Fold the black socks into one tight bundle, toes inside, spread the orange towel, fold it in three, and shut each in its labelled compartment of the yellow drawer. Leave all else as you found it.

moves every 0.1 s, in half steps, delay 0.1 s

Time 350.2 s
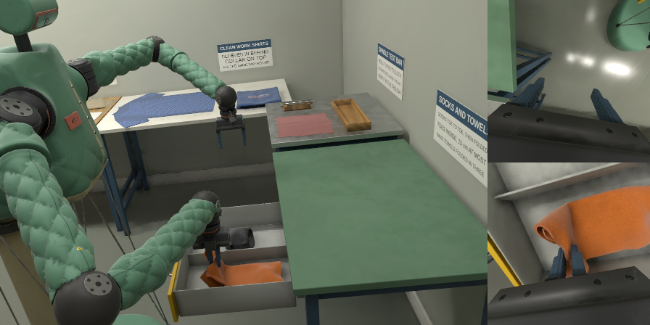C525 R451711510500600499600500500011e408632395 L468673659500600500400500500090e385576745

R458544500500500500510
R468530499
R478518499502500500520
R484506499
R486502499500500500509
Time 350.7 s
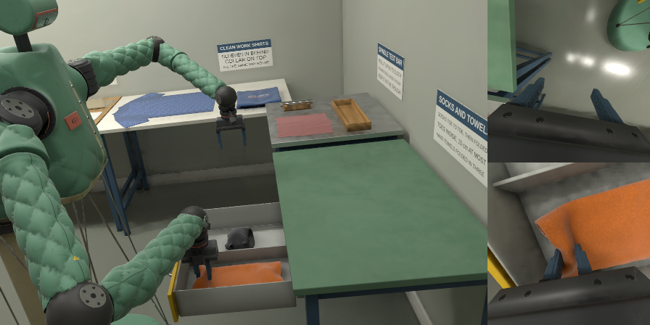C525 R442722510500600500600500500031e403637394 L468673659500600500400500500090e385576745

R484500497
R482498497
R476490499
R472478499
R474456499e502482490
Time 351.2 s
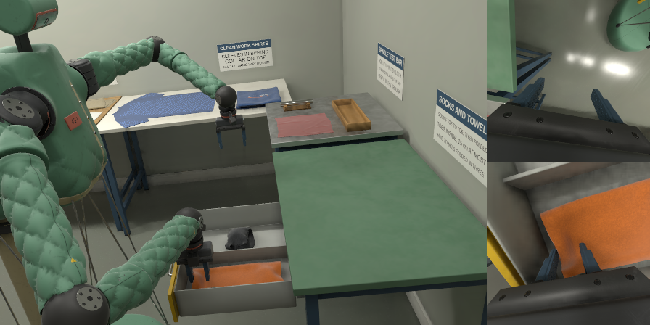C525 R437722510500600500600500500040e402637394 L468673659500600500400500500090e385576745

R482436499500500500489e508474490
R486424509e516478497
R483426525500500500480e524492509
R476438549e539510530
R469454569
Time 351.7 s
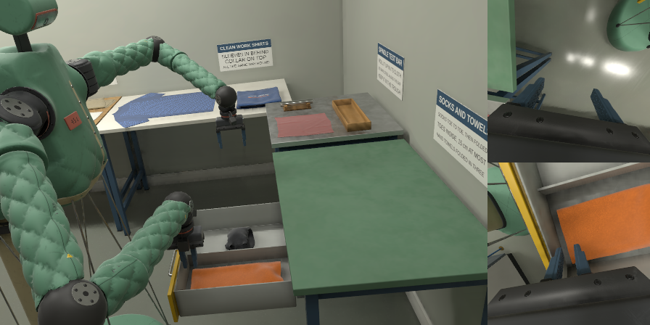C525 R432707513500600500600500500020e403633392 L468673659500600500400500500090e385576745

R467472565
R476484545
R485492521
hold
R498498498
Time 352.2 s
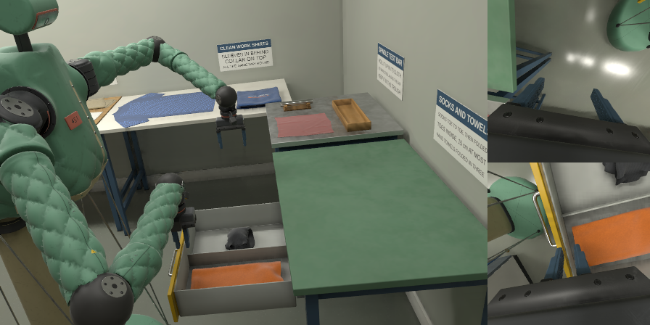C525 R427700526500600499600500500020e412639402 L468674659500600500400500500090e385576745

hold
hold
hold
R489504514500500498490
R479510529500500494480
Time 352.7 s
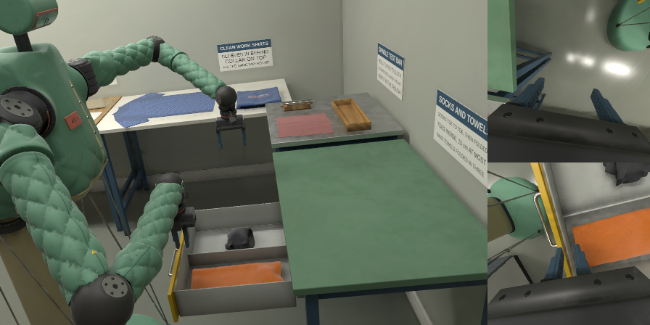C525 R427700526500600499600500500020e412639402 L468673659500600500400500500090e385576745

R464518554500500492500
R453524570501500488500
R451528572501500480500
R461528558501500474500
R476526535502500464500
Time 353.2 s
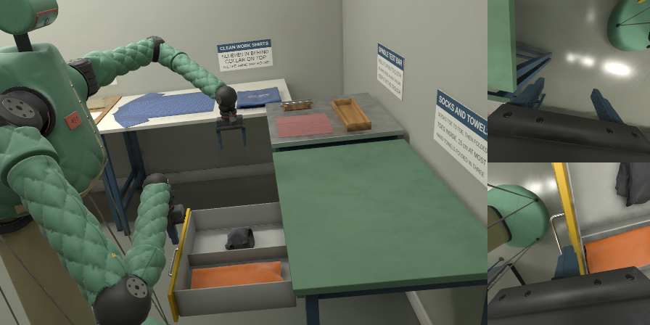C525 R417706541512599500599488500000e415651415 L468674659500600500400500500090e385576745

R489526516500500454500e495532528
R496522502500500450500e491522516
R500522500500500448500e489524516
R508516498500500454500e491520512
R518512499500500462500e500512510
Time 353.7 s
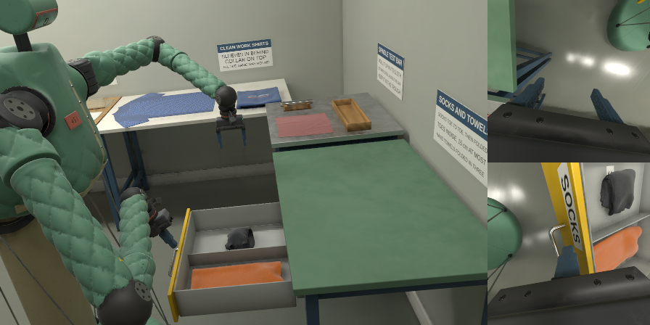C525 R415713545550587500587450500000e413660422 L468673659500600500400500500090e385576744

R538506498501500478500
R560502499500500490500
R586498498
R602498496e536460494
R610498497e540456494
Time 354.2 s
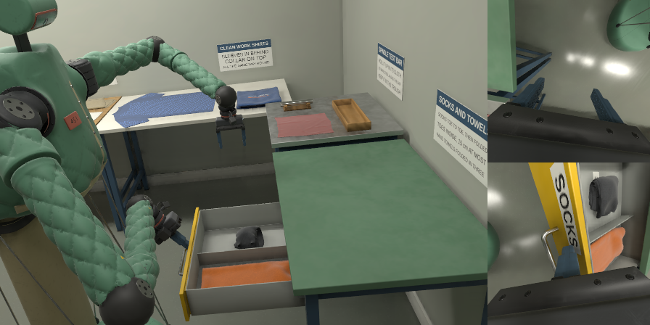C525 R427714545561579500579439500000e414659422 L468673659500600500400500500090e385576744

R614496497e538458498
R612496497e534464499
R614494495e534464501
R612494495e534466505
R612494497e534470509
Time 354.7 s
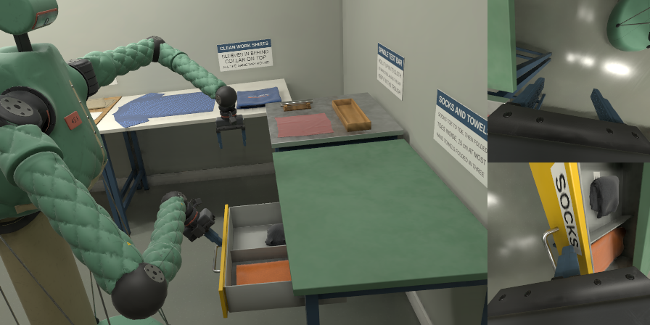C525 R458714545561579500579439500000e423650421 L468673659500600500400500500090e385576744

R612496497e533474513
R612496497e533474515
R604494497e531478517
R598494496e529480519
R580494498e525486519
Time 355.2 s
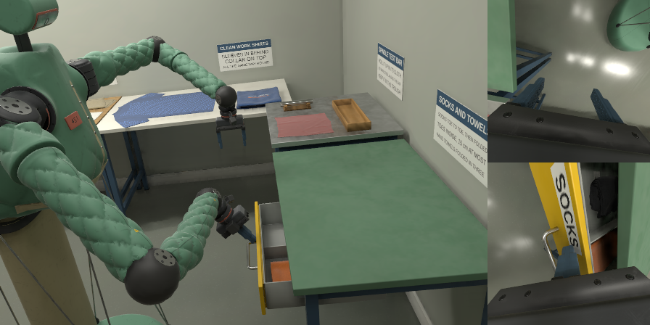C525 R486714545561579500579439499000e431643424 L468674659500600500400500500090e385576745

R568494497e521488519
R552496498e517492517
R542496498
R530496497
R524496499
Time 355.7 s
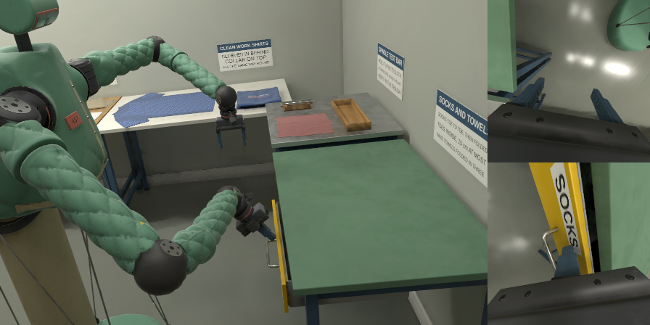C525 R500714545561579500579439499000e435639427 L468673659500600500400500500090e385576745

R518496499
R514496499
R508496498
R506496498
hold
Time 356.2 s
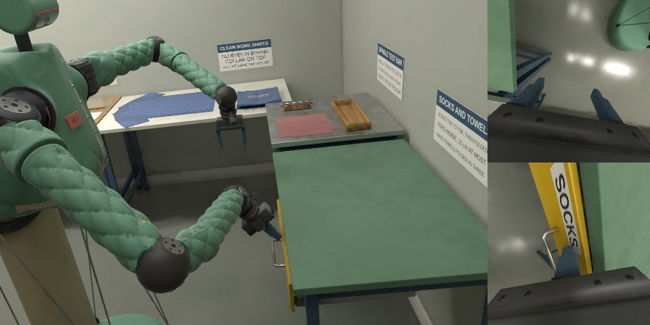C525 R505714545561579500579439499000e436639428 L468673659500600500400500500090e385576745

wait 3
R500496498
R502496498
hold
R502496498
R502496498
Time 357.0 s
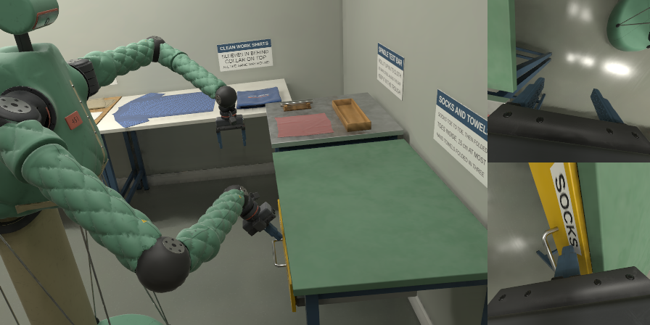C525 R506714545561579500579439500000e437639428 L468673659500600500400500500090e385576745

R504496498
hold
R502496498
R502496498
R504496498
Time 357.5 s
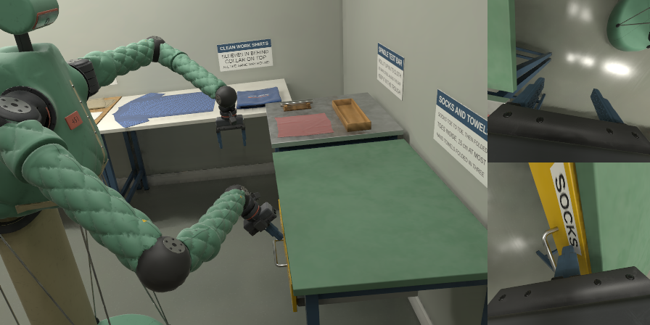C525 R507714545561579500579439500000e437639428 L468673659500600500400500500090e385576745

hold
R498498498500500500500
hold
R498496498500500498500
hold
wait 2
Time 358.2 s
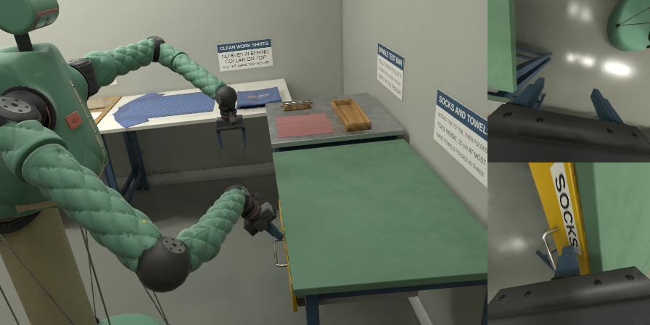C525 R507714545561579500579439500000e437639428 L468673659500600500400500500090e385576745

hold
R488498499
R476496499500500500532
R452488498
R434476497500500498540
R416460500500500498540
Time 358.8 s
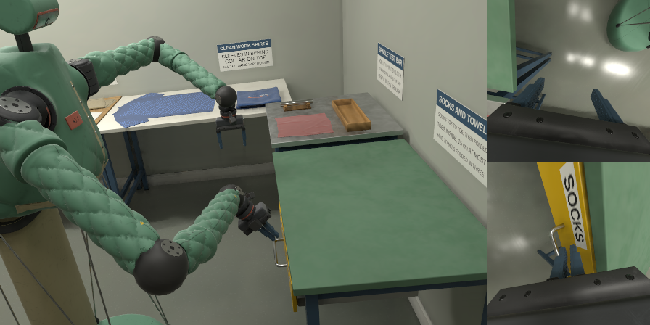C525 R500713545561579500579439499019e435639427 L468673659500600500400500500090e385576745

R410448498500500500540e491494482
R408440500500500500532e495490484
R414440500e497492488
R432454499
R454468498
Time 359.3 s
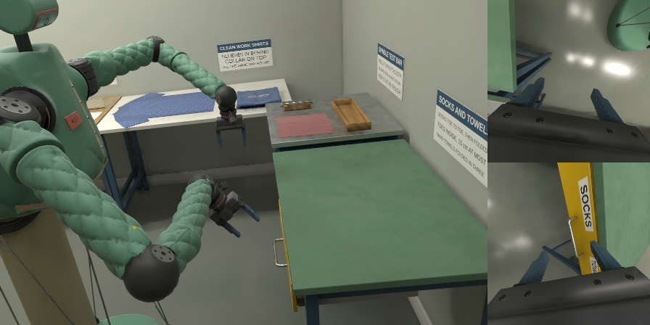C525 R478699545562579500579438499080e432638421 L468673659500600500400500500090e385576745

R478484499
hold
R498498498
R498498498
hold
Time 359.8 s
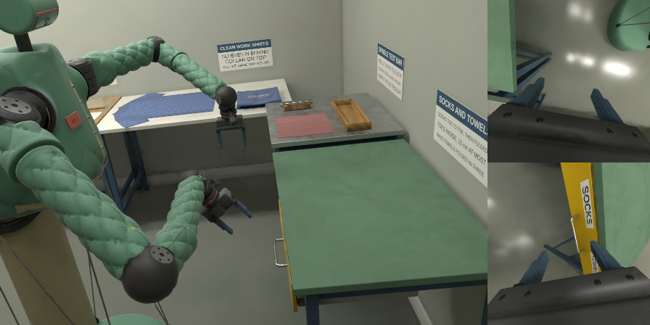C525 R475697545562579500579438500080e431638420 L468673659500600500400500500090e385576745

hold
hold
hold
hold
hold
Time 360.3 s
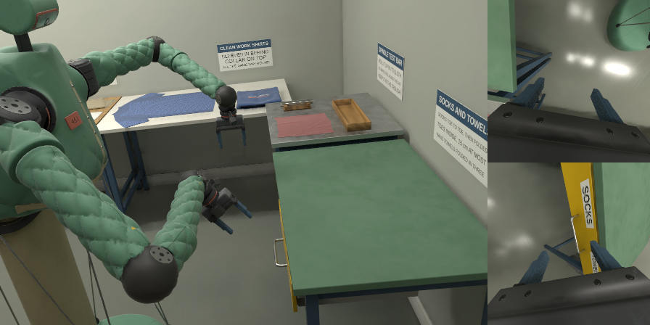C525 R475697545562579500579438500080e431638420 L468673659500600500400500500090e385576745

done
